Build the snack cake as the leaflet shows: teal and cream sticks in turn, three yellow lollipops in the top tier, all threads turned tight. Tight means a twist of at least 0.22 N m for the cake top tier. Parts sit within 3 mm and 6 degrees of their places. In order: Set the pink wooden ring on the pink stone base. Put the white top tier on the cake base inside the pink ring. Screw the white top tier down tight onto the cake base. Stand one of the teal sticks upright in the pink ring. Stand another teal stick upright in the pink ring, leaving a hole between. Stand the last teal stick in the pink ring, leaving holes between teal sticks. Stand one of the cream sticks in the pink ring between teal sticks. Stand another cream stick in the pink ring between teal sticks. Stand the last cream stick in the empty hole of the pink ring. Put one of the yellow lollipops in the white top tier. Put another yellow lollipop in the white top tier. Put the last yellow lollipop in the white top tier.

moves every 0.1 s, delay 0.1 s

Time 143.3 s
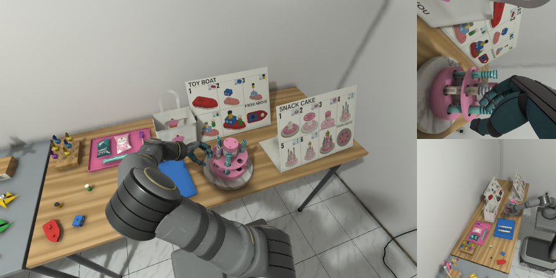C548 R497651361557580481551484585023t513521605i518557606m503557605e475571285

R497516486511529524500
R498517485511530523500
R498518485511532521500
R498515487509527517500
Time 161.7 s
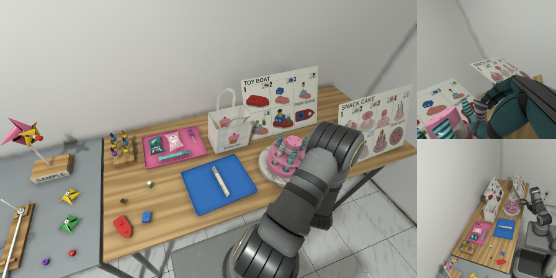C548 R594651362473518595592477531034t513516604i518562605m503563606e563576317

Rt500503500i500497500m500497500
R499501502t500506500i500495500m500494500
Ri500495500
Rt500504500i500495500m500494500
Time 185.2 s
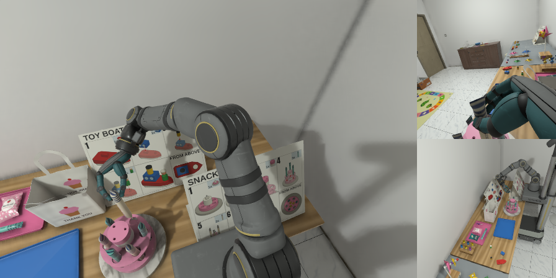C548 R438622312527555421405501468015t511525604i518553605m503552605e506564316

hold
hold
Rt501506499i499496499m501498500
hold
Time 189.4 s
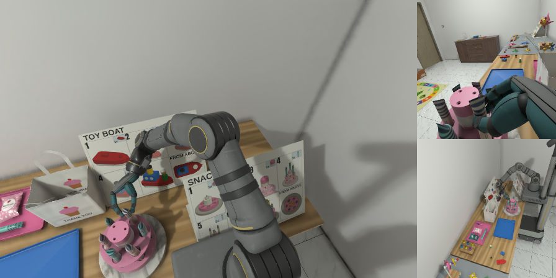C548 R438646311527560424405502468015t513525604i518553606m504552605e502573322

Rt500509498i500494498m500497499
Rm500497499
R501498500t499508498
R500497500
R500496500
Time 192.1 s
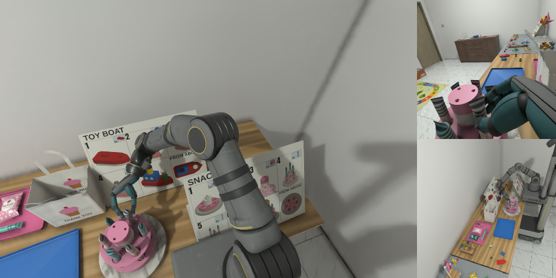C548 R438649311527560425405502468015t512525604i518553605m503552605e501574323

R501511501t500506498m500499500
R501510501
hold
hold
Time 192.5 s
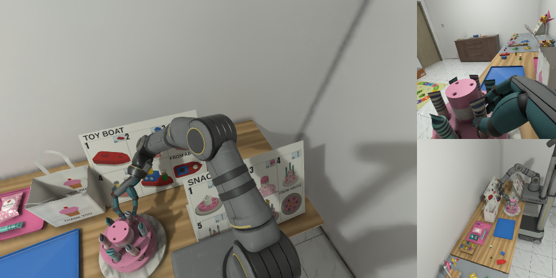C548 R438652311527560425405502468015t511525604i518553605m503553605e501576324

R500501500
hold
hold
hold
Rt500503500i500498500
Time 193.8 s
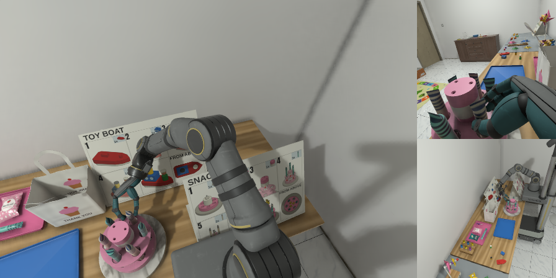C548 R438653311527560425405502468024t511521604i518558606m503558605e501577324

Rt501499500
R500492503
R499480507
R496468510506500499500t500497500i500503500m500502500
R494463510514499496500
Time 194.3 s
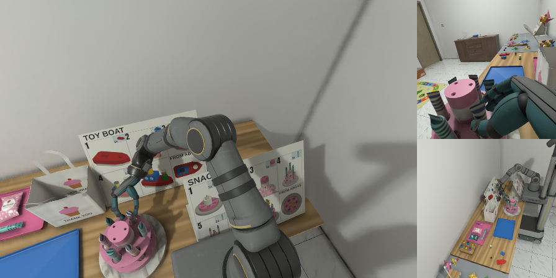C548 R438651312527560425405502468026t512520604i518559606m503559605e501576324

R491464506524499492500
R490470502532499490500
R489474499537501490500
R488475498540502492500
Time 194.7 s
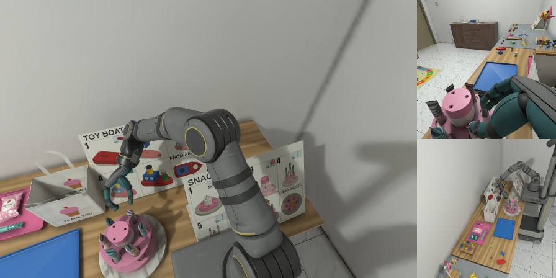C548 R435640315532572439406515469031t512518604i518562606m503561605e501566315

R487474497541505496500
R486471497541506500500
R485468497540509505500
R483465498539510510500
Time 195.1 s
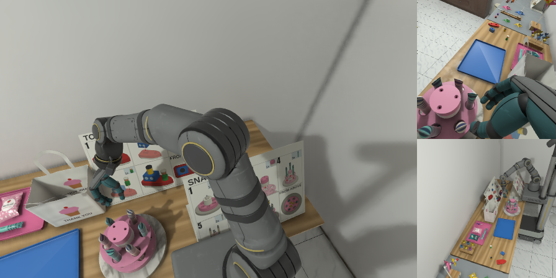C548 R431633315536590474407533484031t512517604i518562606m503561605e502554299

R485469498531509512500
R490479499520505509500
hold
hold
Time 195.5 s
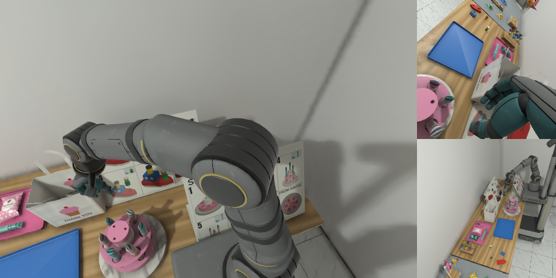C548 R426624316525597506403525504031t512517604i518562606m503561605e508547286

hold
hold
B500501500
B497509500
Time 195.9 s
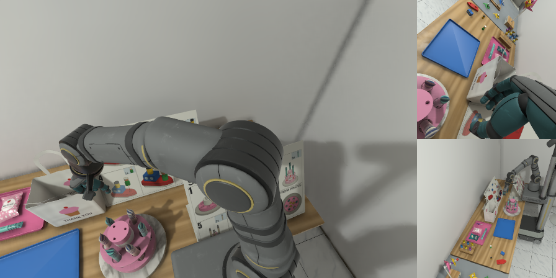C548 R425623316524597508403524505031t512517604i518562606m503561605e509547285

B491523500
B486537500
B483543500
B484540500
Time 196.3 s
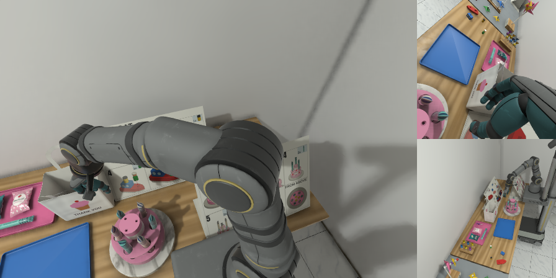C548 R425623316524597508403524505031t512517604i518562606m503561605e511547287

B489529500
B495514500
B499509500
B500516500
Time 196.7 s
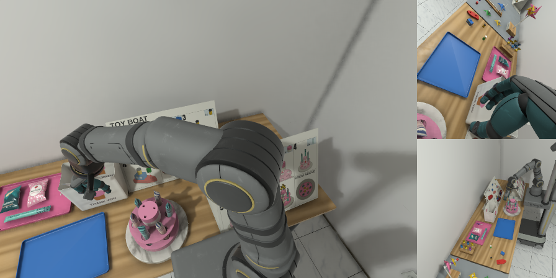C548 R426623316524597508403524505031t512517604i518562606m503561605e510547286

B500528500
B499540501
B498550501
B498557501
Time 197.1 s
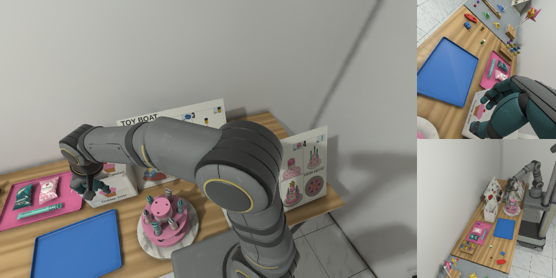C548 R425623316524597508403524505031t512517604i518562606m503561605e511547286

B499562501
B499566501
B498568500
B498566500
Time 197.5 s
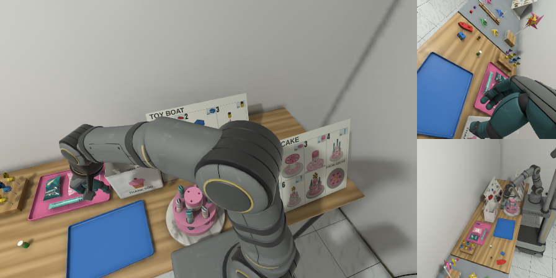C548 R425623316524597508403524505031t512517604i518562606m503561605e512547286

B498562501
B499556501
B499548500
B499538500
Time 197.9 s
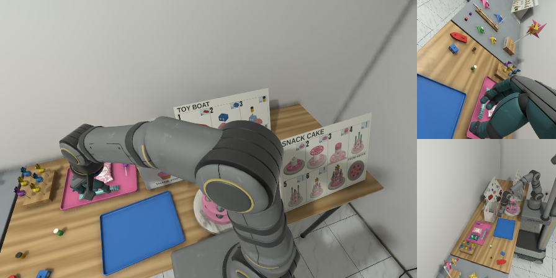C548 R426623316524597508403524505031t512517604i518562606m503561605e512547286

B499527500
B500515500
B500508500
B502512500
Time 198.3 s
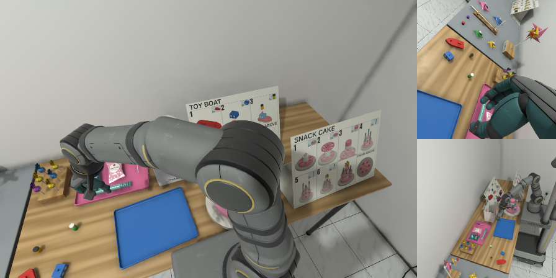C548 R426623316524597508403524505031t512517604i518562606m503561605e510547286

B504525500
B506539500
B507550500
B508557500
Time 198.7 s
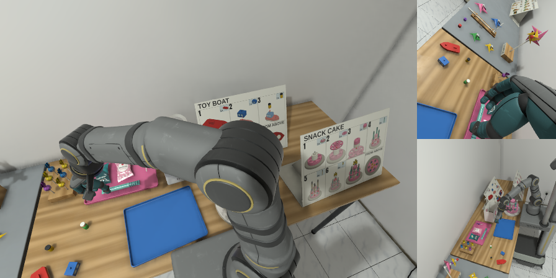C548 R425623316524597508403524505031t512517604i518562606m503561605e511547286

B508562500
B508562500
B508559500
B508553500
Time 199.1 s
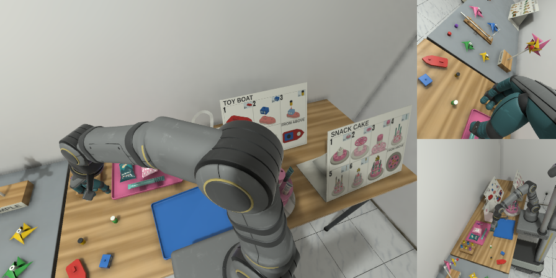C548 R426623316524597508403524505031t512517604i518562606m503561605e512547286

B507543500
B505531500
B502517500
B503509500
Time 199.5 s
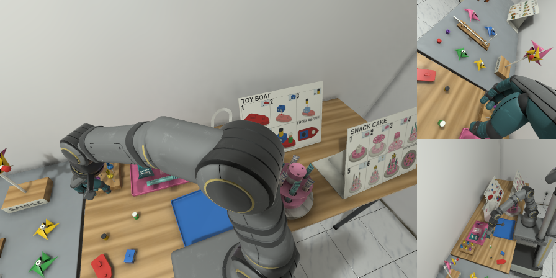C548 R426623316524597508403524505031t512517604i518562606m503561605e511547286

B509514500
B518526499
B525537499
B528541499
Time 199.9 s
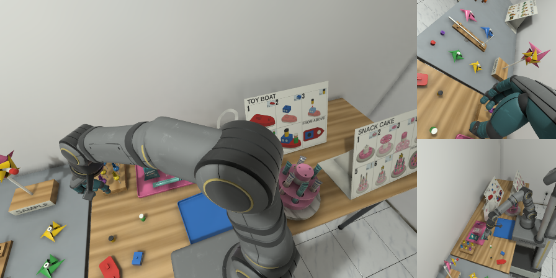C548 R425623316524597508403524505031t512517604i518562606m503561605e510547285

B526539500
B520530500
B511516500
hold
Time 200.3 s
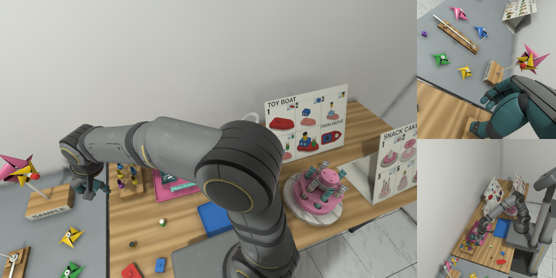C548 R426624316524597508403524505031t512517604i518562606m503561605e511547285

hold
hold
hold
hold
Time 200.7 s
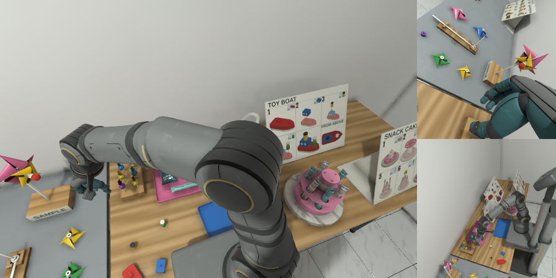C548 R425623316524597508403524505031t512517604i518562606m503561605e509547285

hold
R495508519500504501500
R489518538501509502500
R484527553502512503500
R483532558503512503500
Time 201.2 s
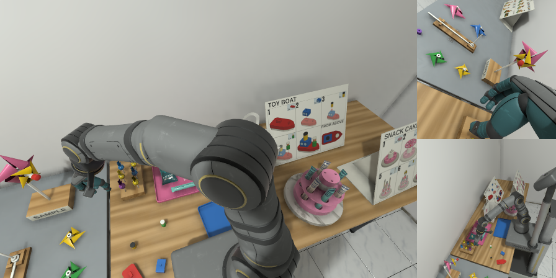C548 R424625320524597508403523509031t512517604i518562606m503561605e506548288

R483537556504511503500
R484541554504510502500
R485546550505509501500
R486549548505508501500
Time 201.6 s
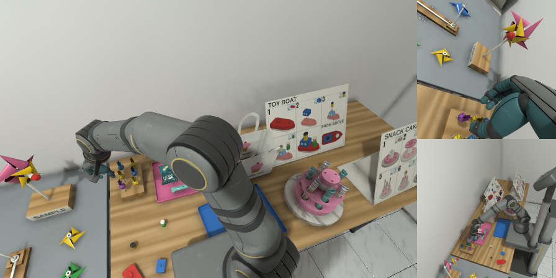C548 R418636338522597508405520522031t512517604i518562606m503561605e497555297

R486551546507507501500
R487549543507506501500
R491536530506504501500
R495520517
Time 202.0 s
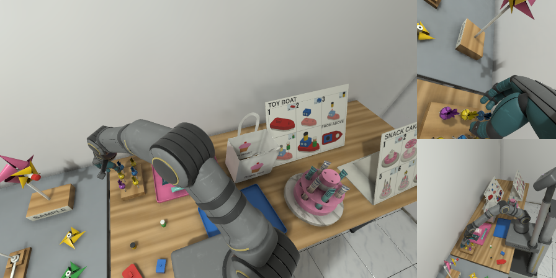C548 R414652352523597511407519531031t512517604i518562606m503561605e488567304

hold
hold
hold
hold
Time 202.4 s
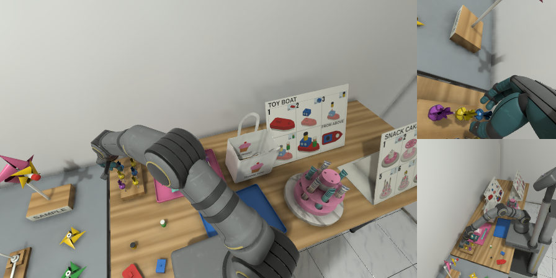C548 R412657357523596514407517533031t512517604i518562606m503561605e485571306

R504513500
R506525499
R506534499
R504533499
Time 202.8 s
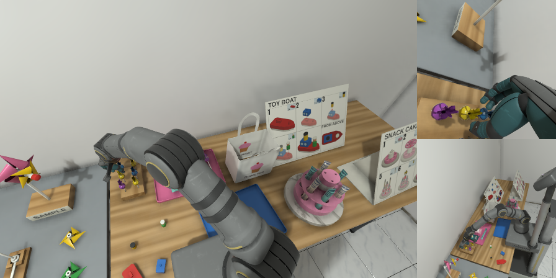C548 R413662356523596514407517533031t512517604i518562606m503561605e484572306

R502526500
R501517500
R501509500
hold
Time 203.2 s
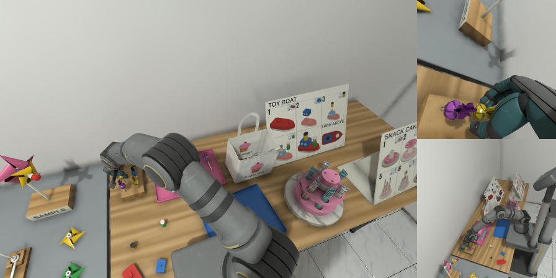C548 R413670356523596514407517533031t512517604i518562606m503561605e482576307

hold
hold
Rt501505500i500494500m500494500
hold
Ri500493500m500494500
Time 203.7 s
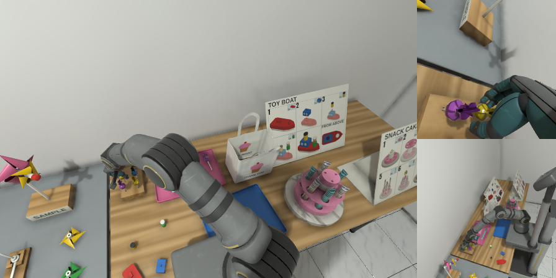C548 R413671356523596514407517533030t512518604i518561606m503560606e482576307

Rt500504500i500493499m500494499
Rt500504500i500493499m500494499
Rt500499500i500498500m500495500
Rt500501500m501500500
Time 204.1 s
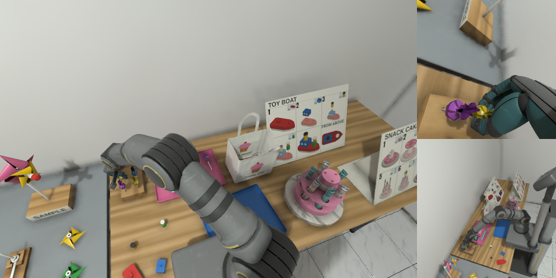C548 R413671356523596514407517533018t513522605i518553606m503553605e482576307

Rt500504499i500498499
hold
Rt500506499i500496499m500498499
Rt501505499
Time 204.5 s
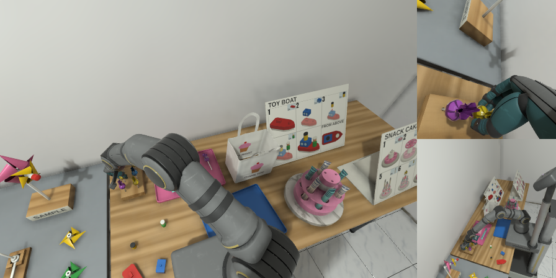C548 R413671356523596514407517533018t512522604i518553605m504553605e482576307

hold
hold
R501488500
R500476500
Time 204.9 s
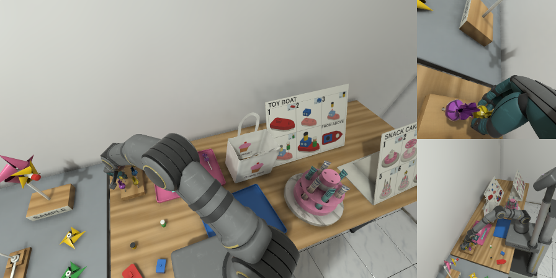C548 R413671356523596514407517533018t513522604i518553606m504553605e482576307

R500460500
R501450500
R502439501
R505433500
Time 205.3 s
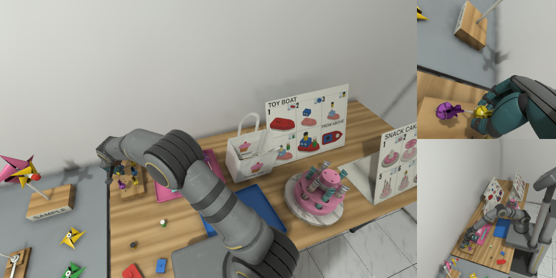C548 R413661356522596514407517533018t513522604i518553606m504552605e484571306

R515433499501502500500
R528436497502504501500
R539440497503507501500
R547444496503508501500
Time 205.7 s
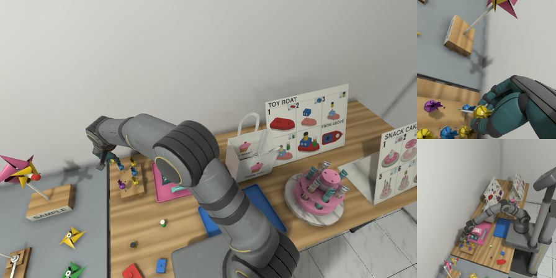C548 R417640356522596515408516535018t513522604i518553606m504552605e492561301

R553451496503509501500
R559459496502511500500
R565470496500512499500
R570481495499513498500
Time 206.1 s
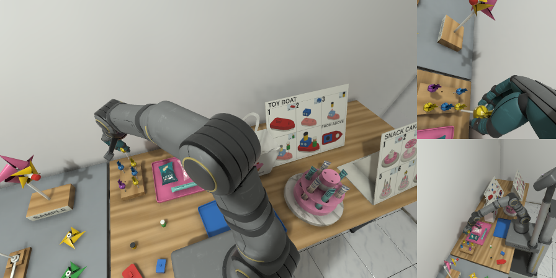C548 R432624355522596517411513544018t513522604i518553606m504552605e505550292

R572490496498515497500
R573496495498516497500
R574499496497517497500
R574500495497518497500
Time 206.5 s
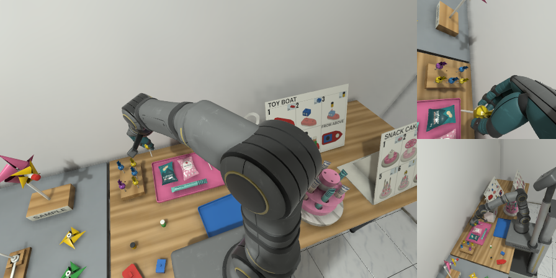C548 R454619353526596512419515557018t513522604i518553606m504552605e518545282

R574501496497519498500
R574501496498520499500
R574501496499522500500
R574501495499524500500
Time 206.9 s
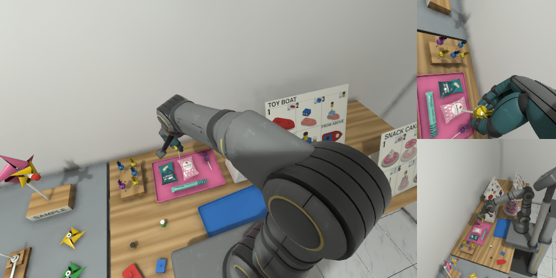C548 R478619351529596504432518571018t513522604i518553606m504552605e528543273

R573500495499525501500
R571501496499525501500
R569500496500526501500
R567501496500526501500e510507476
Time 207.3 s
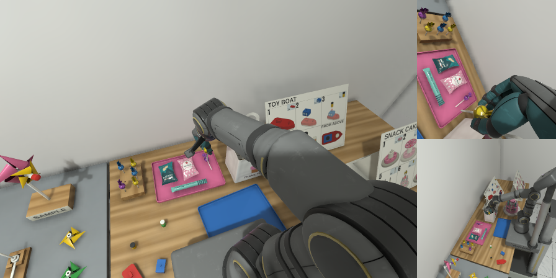C548 R501619349527596496453517586018t513522604i518553606m504552605e535545263

R565500496500526501500
R563501497500526502500
R561500497500526502500
R560501497500526501500
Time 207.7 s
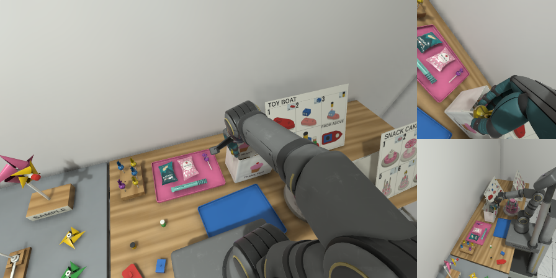C548 R521619348523597489478516596018t513522604i518553606m504552605e538547256

R560500497500526501500
R560500497500526501500
R561500497499526501500
R561500497499526500500
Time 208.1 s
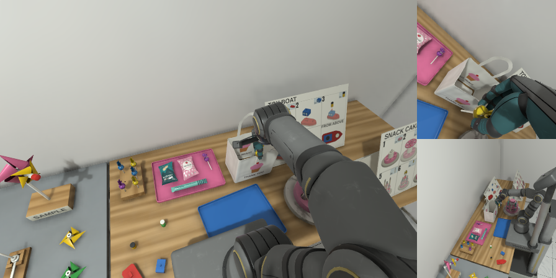C548 R540619346517597483506516599018t513522604i518553606m504552605e536547253

R562501496498526500500
R564500496499526500500
R567501496498526500500
R569500496499526499500
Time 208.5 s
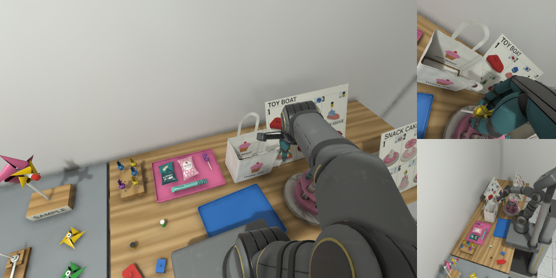C548 R559619345510597478533518593018t513522604i518553606m504552605e533546256

R572501495499526498500
R573501495499525498500
R574500495499524497500
R572502495499521497500
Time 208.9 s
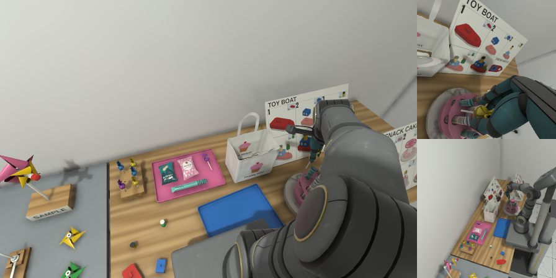C548 R581619343503597475558519579018t513522604i518553606m504552605e532544267

R558514496499516497500
R540526497500511497500
R522526499
R510517500500503498500
